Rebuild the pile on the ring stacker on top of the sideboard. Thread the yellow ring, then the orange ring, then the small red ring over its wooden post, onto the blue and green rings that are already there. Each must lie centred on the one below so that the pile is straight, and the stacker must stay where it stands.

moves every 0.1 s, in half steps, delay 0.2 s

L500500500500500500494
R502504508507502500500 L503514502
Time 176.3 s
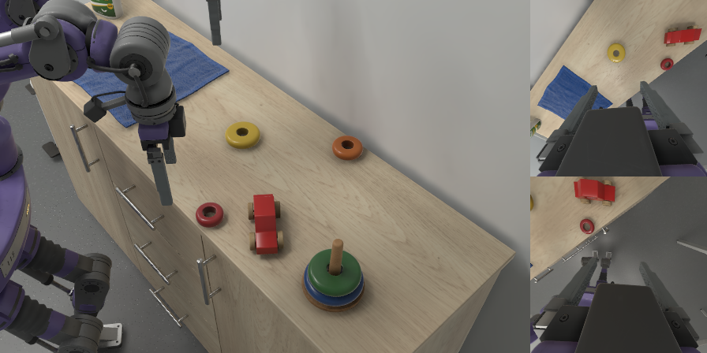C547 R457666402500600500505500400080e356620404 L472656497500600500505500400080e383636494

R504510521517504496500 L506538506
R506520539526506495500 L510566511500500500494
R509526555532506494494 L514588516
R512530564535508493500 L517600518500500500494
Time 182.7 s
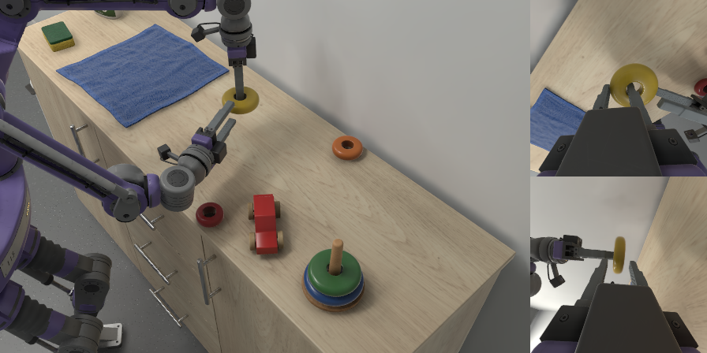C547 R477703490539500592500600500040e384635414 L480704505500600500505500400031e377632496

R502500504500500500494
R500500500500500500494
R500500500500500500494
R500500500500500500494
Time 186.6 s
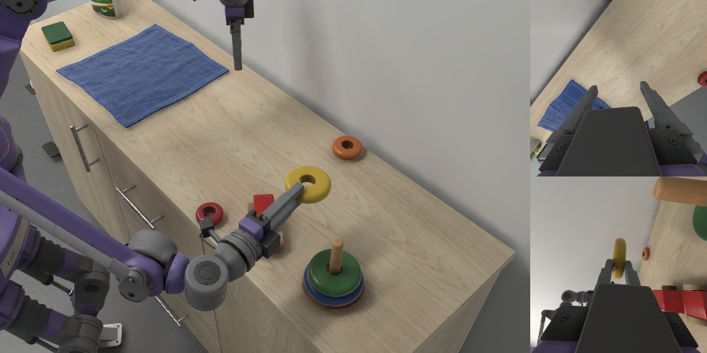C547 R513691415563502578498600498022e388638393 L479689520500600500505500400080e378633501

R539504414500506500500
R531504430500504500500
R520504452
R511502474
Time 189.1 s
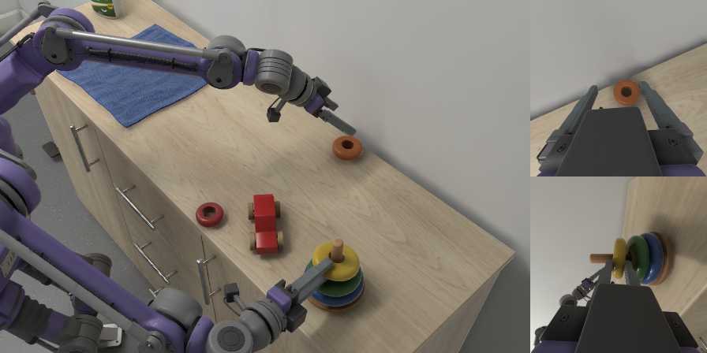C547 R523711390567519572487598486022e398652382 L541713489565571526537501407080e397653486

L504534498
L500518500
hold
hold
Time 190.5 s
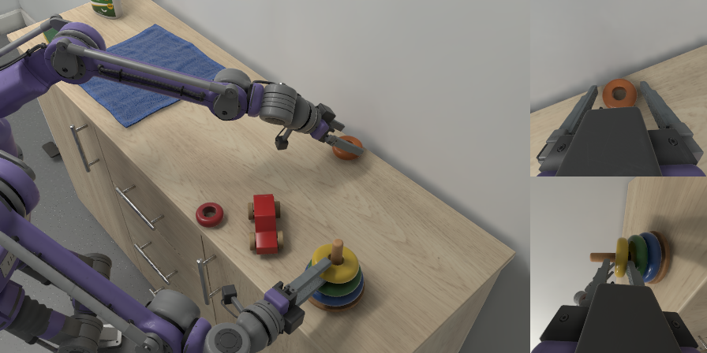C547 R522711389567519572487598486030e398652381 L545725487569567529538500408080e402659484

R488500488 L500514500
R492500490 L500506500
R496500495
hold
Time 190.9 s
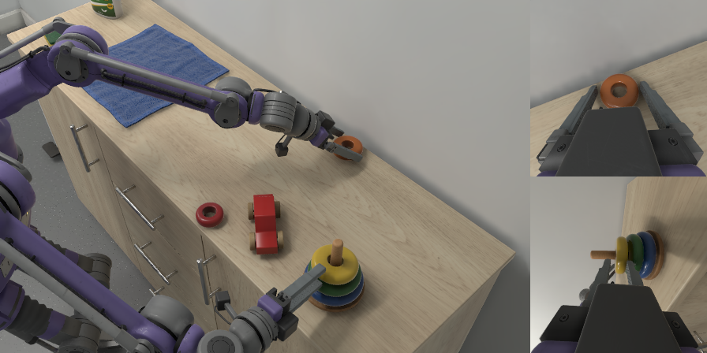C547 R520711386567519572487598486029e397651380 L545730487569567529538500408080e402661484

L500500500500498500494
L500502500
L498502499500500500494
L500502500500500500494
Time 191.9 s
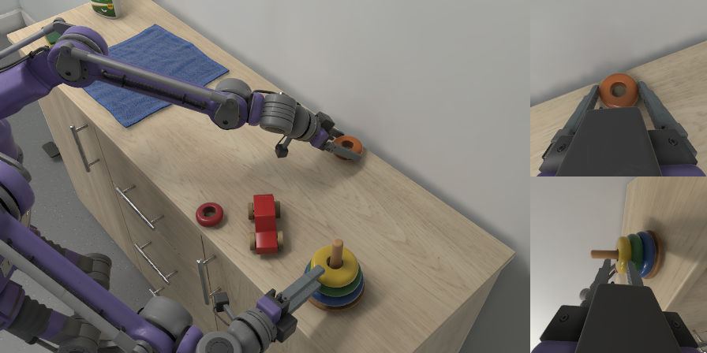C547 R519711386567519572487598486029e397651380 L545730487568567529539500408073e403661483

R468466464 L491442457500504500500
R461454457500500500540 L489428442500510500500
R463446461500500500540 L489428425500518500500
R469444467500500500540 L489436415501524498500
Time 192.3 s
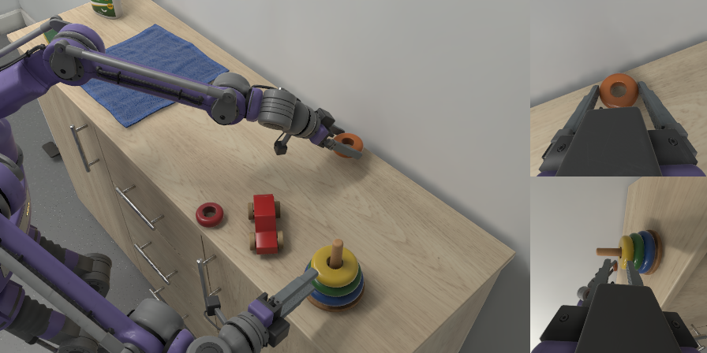C547 R515707381567519572487598486029e394648379 L544723482569567528538500408073e401658482

R479454477500500500537 L486444404501530498500
R486470484 L485452399500536500500
R495484492 L485460395498538499500
L484466392498536499500
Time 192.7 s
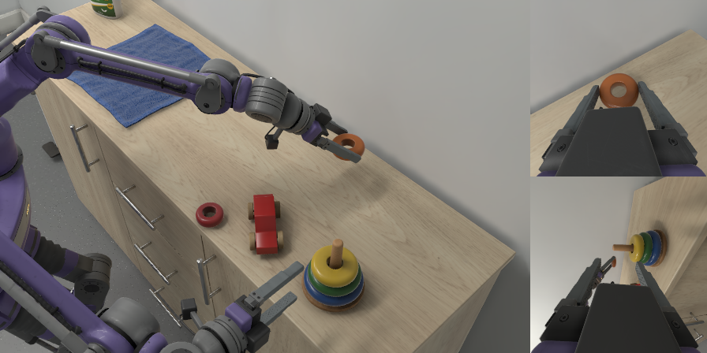C547 R508696374567519572487598486072e387641379 L541708464573567516521501402073e396651478

R500500500 L483468393500536500500
L482470392500538500500
L482472392500538500500
L481474390500536500500
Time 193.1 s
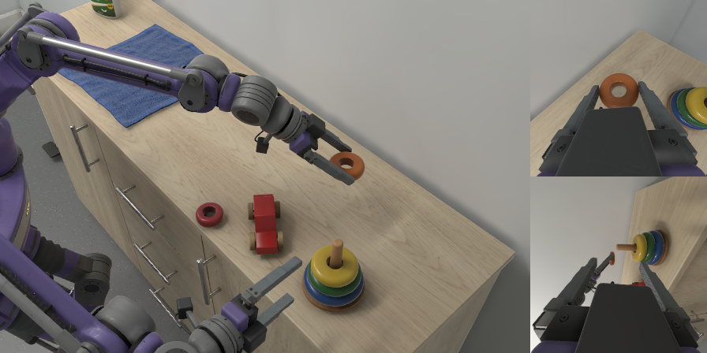C547 R507694373567519572487598486080e386640379 L537700440574567495493500400073e392648475

L481476390500534500500
L482480392498530499500
L482488400498524499500
L483494410500516500500
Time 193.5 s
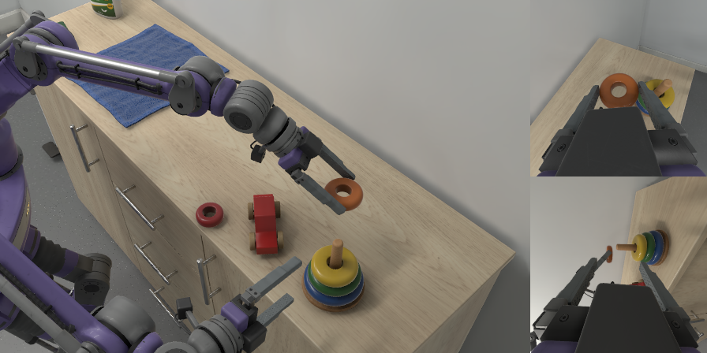C547 R507694373567519572487598486080e386640379 L533694415570567475466501406073e393651470

L487498433500508500500
L493500458
L497500482
hold
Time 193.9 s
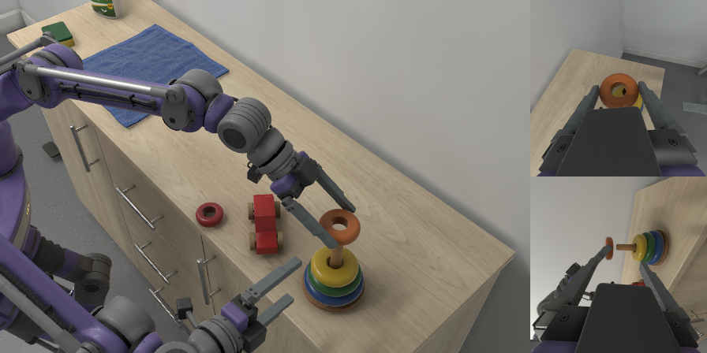C547 R507694373567519572487598486080e386640379 L529692396566567466454500411073e395658463

L500500500
hold
hold
L500510500
L501520498
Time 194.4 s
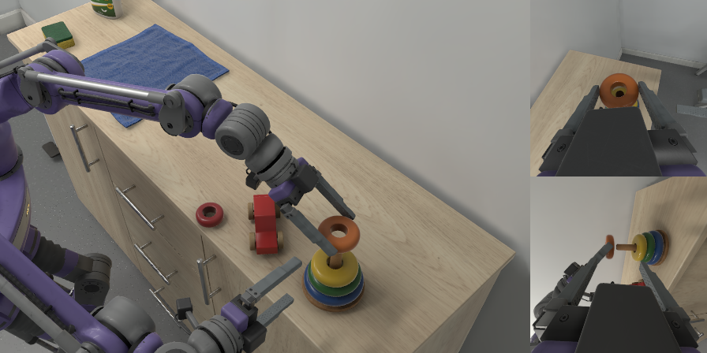C547 R507694373567519572487598486080e386640379 L529692393566567466454500411073e396660461

L501524498
L500530500
L500542500
L500550500
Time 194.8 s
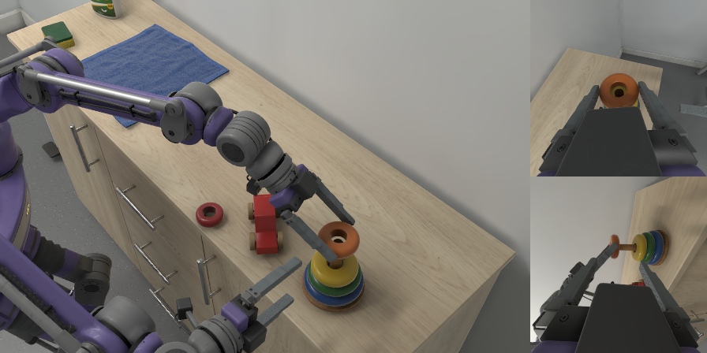C547 R507694373567519572487598486080e386640379 L529697393566567466454500411073e395659461

L500548500
L500540500
L500526500
L500514500
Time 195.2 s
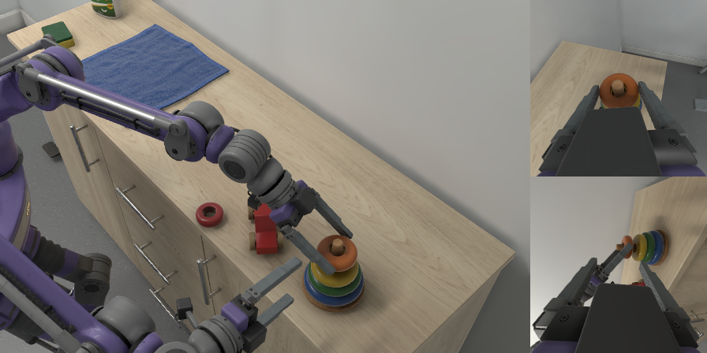C547 R507694373567519572487598486080e386640379 L529707393567567466454500411073e395658462

L500506500
hold
hold
L500500500500500500510
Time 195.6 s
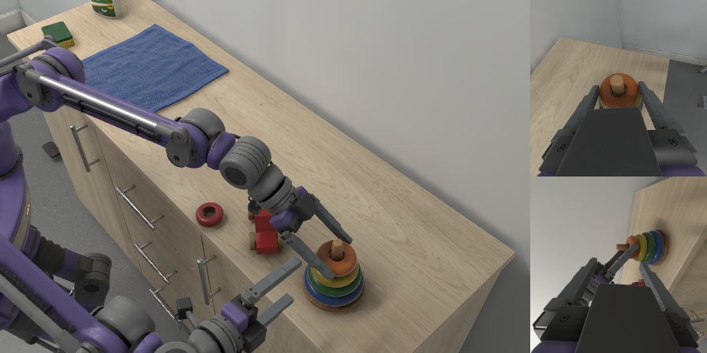C547 R507694373567519572487598486080e386640379 L529710393566567466454500411073e395659462

hold
hold
hold
L491492504
L477476511
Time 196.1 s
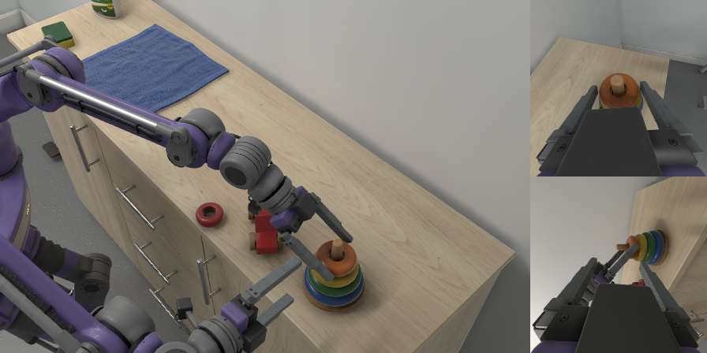C547 R507694373567519572487598486080e386640379 L529710393566567466454500411080e395659462

L459462522
L439456535
L425466546
L417484555
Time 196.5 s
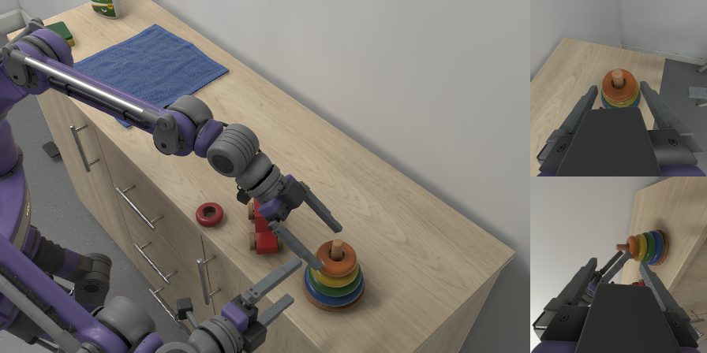C547 R507694373567519572487598486080e386640379 L522704397566567466454500411080e391651465

L417500559500500500496
L417508559
L417512559
L417514562501500503500
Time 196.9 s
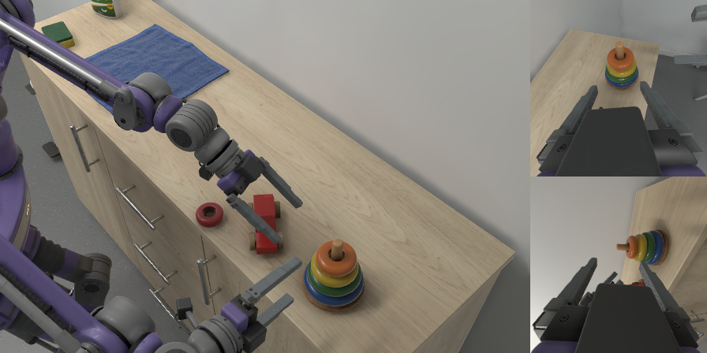C547 R507694373567519572487598486080e386641379 L504701409567566466454500411079e375633475

L418516560
L418518557
L419526558
L423536556
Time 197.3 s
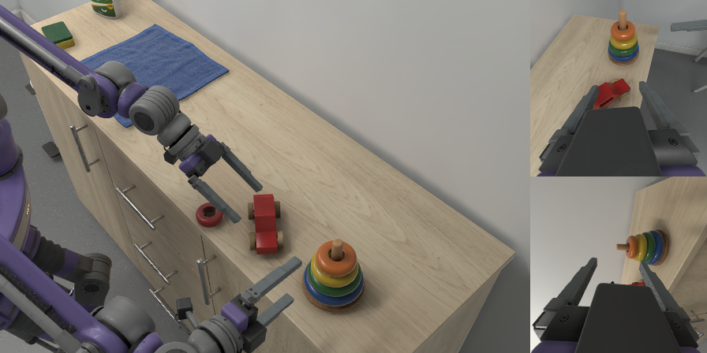C547 R507694373567519572487598486080e386641379 L485704422566567466454500411076e360623484

L434548546
L450562535
L470560522
L488546509
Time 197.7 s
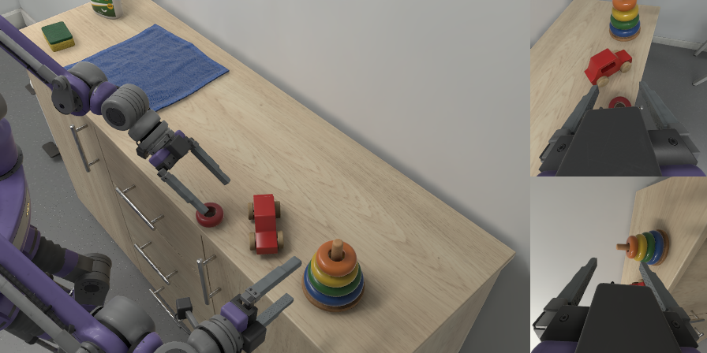C547 R507694373567519572487598486080e386641379 L469713434566566466454500411076e349619490

L498528503
hold
hold
hold
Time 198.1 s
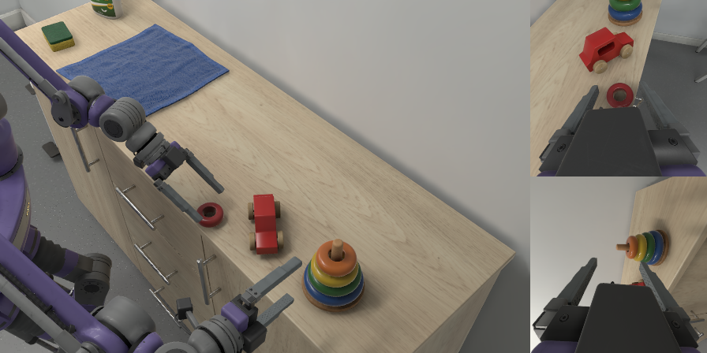C547 R507694373567519572487598486080e386640379 L467722436566567466454500411076e352620489

L498512499
L498526499
L501530498
L500528500
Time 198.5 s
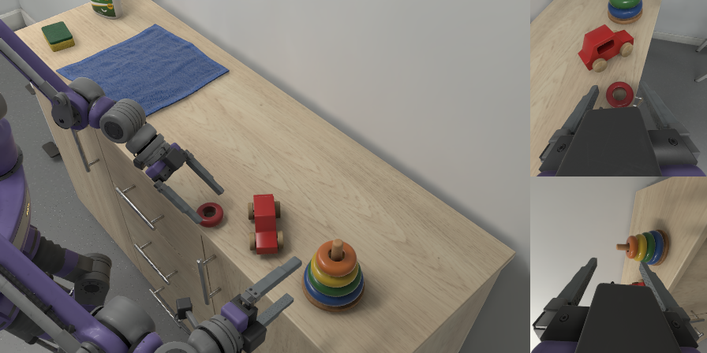C547 R507694373567519572487598486080e386640379 L466724436566567466454500411076e353620489

L500522500
L500514500500500500494
L500508500
L500506500
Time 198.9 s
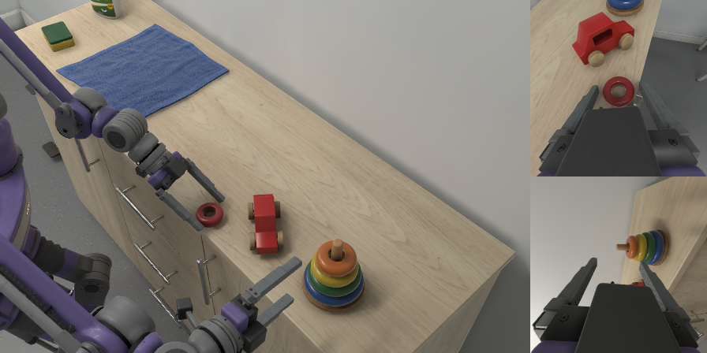C547 R507694373567519572487598486080e386640379 L467729436566567466454500411076e357622487

hold
L500500500500500500494
hold
L500500500500500500494
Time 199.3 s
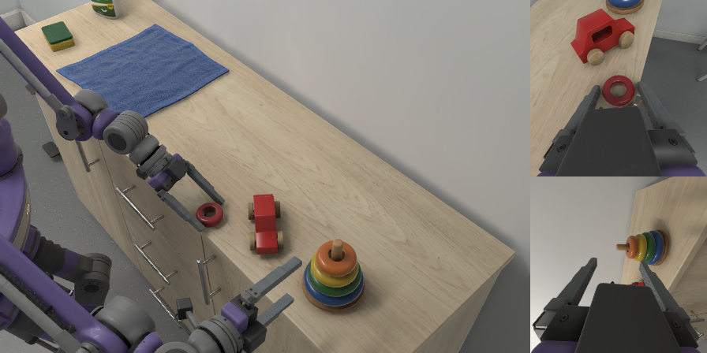C547 R507694373567519572487598486080e386640379 L467730436566567466454500411065e359622486

hold
L500500500500500500494
hold
hold
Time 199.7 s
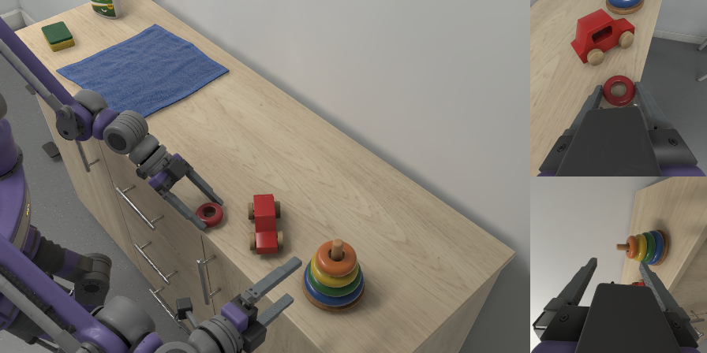C547 R507694373567519572487598486080e386640379 L467730436566567466454500411060e358622486

L504480498
L511456493
L524436484
L537422474
L553422464
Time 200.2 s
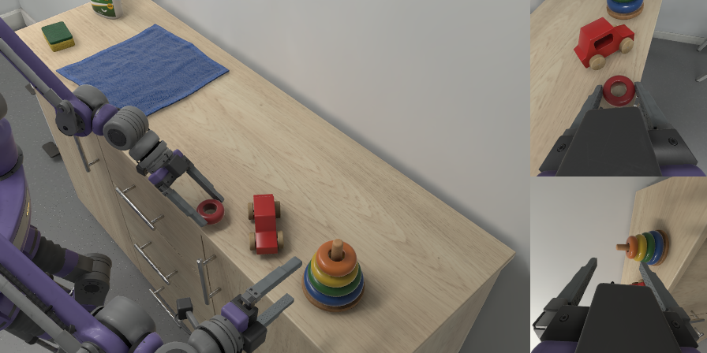C547 R507694373567519572487598486080e386640379 L468726435566567466454500411059e356621487

L565430455
L574440449
L579450448
L581458444
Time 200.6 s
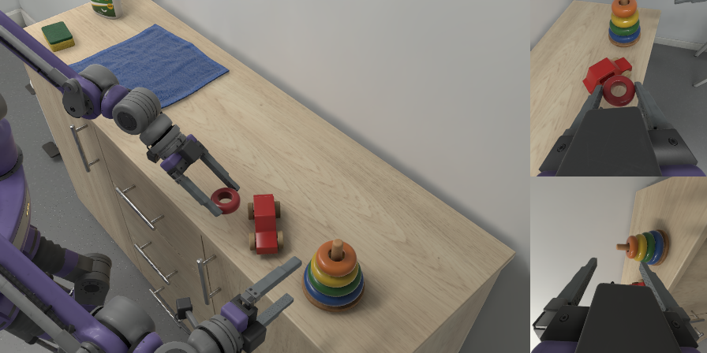C547 R507694373567519572487598486080e386640379 L479709427566567466454500411059e355621487

L582464443
L584468444
L585470442
L585474442
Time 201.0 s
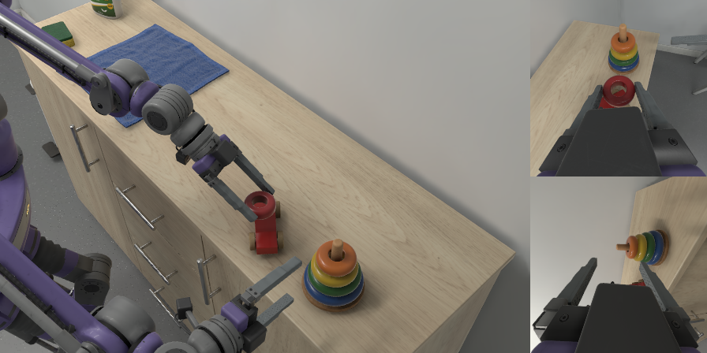C547 R507694373567519572487598486080e386640379 L497699415566567466454500411059e367627480

L585478442
L583484445
L576492448
L556496462
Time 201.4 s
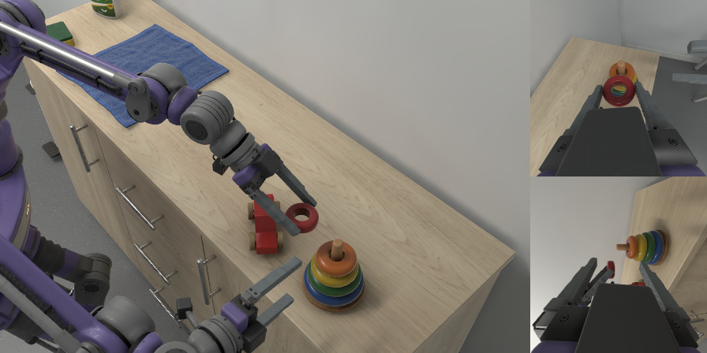C547 R507694373567519572487598486080e386640379 L516693402566567466454500411059e382640470

L534498476
L516500489
hold
L500500500
